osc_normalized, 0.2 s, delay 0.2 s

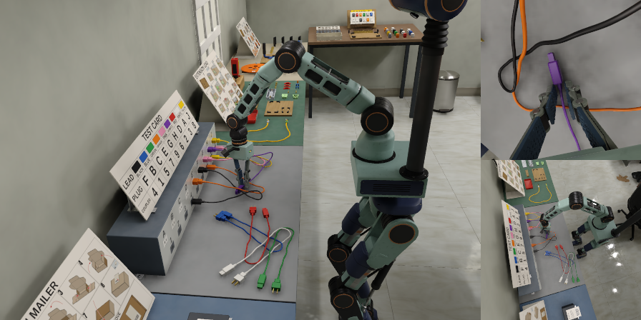R 530 -102 24, -4 8 -100, 92 -40 -7, 17. Base. Camera 260 1380 968, 16 -86 -48, -99 -15 -7

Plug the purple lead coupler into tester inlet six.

[0.000, 0.000, 0.000, 0.000, 0.000, -0.007, 1.00, 0.000, 0.000, 0.000]
